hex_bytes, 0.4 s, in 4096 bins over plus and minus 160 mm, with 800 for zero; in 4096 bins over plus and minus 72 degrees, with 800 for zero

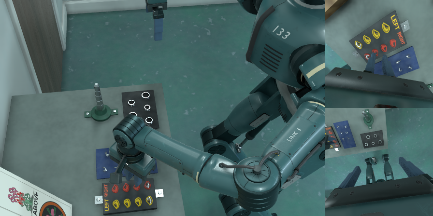R -15 665 858, 0 100 0, -20 0 98, 110. L -66 938 544, 0 100 0, -81 0 58, 19. Base. Camera 978, 1 77 64, 100 -1 0

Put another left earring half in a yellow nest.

800800800800800800000779AFC8337FE7FEC53D2A800800800
